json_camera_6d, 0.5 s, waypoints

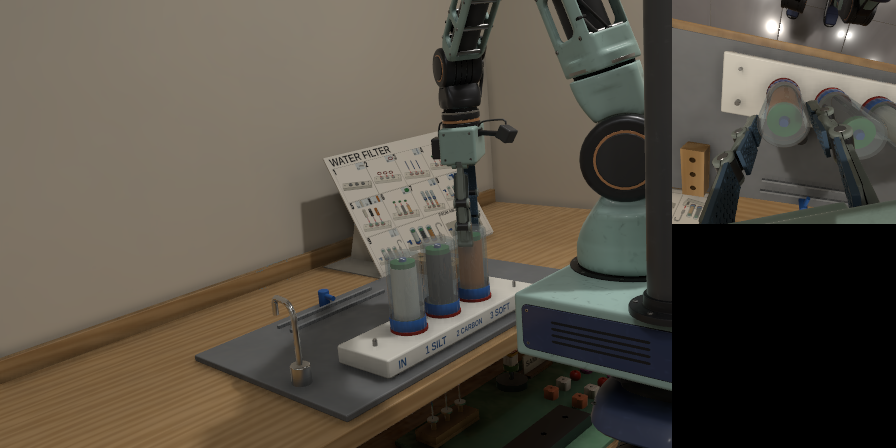R 231 10 1289, 11 97 22, -34 25 -91, 57. Base. Camera 1353, -11 -97 -22
{"arm": {"position": [0.231, 0.010, 1.289], "rotation": [0.933, -0.021, -0.360, -0.344, 0.249, -0.906], "gripper": 0.057}, "base": [0.000, 0.000, 0.000]}

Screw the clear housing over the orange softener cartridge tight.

{"arm": {"position": [0.232, 0.010, 1.289], "rotation": [0.925, -0.015, -0.381, -0.365, 0.248, -0.897], "gripper": 0.072}, "base": [0.000, 0.000, 0.000]}
